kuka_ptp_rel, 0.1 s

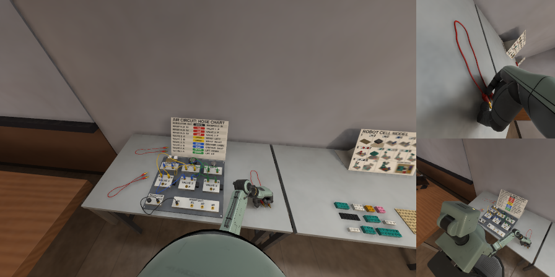R joints 21 6 90 -42 -75 33, 481 -306 1, -32 -26 -91, 54 -84 5, 10, tips 22 36 129, 23 77 130, 8 52 89, -13 48 79. Torso joints 755. Base. Head 3 44. Camera 111 5 889, 72 4 -70, 5 -100 0

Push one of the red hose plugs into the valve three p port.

PTP_REL {A1 0.01, A2 -0.04, A3 0.08, A4 0.01, A5 -0.01, A6 -0.02}
GRIP(10.4)
